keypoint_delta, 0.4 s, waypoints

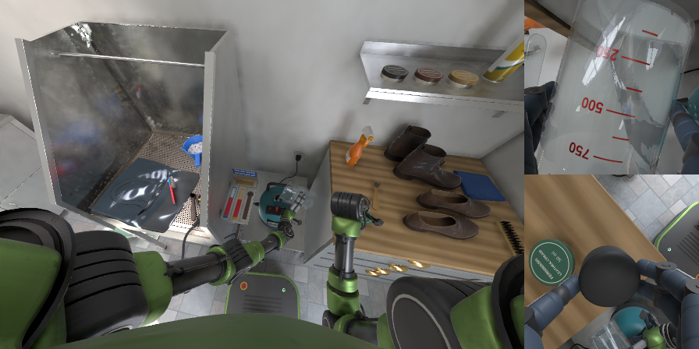R 352 664 232, 26 96 -13, -72 10 -68, 52, tips 0 -37 145, 12 32 146, -12 30 146. L 193 873 450, 49 -15 86, -24 92 30, 113, tips 0 67 147, 12 -59 149, -12 -66 148. Base. Head 5 55. Camera 1650, 0 82 57, 100 0 0

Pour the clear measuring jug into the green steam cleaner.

R500500500489501489511498510t500526494i500475493m500478493 L499500500506483496489508506t500476504i500529501m500510503 B500500500 E499500
